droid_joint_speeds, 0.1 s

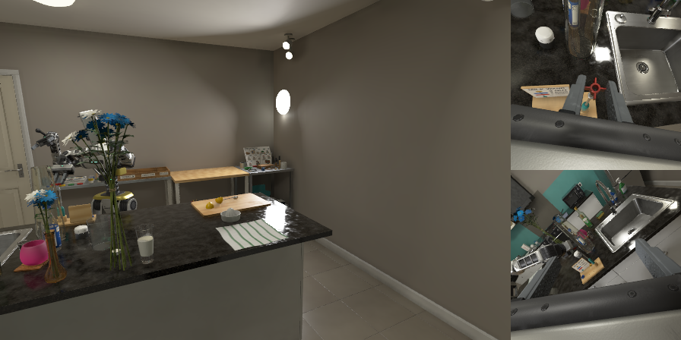R joints 117 118 -44 135 -51 69 36, 243 -312 453, 88 40 -25, 28 -86 -42, 110. L joints 118 22 -108 102 -115 85 100, 552 99 257, 72 25 -64, 33 -94 0, 30. Torso joints 467. Base. Camera 1918 1492 608, -97 -15 -18, -15 99 -1

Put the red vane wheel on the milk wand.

[0.00, 0.00, 0.00, 0.00, 0.00, 0.00, 0.00, 0.00, -0.06, 0.00, -0.04, 0.04, -0.08, -0.02, 0.07, 0.77, 0.000, 0.000, 0.000, 0.00]
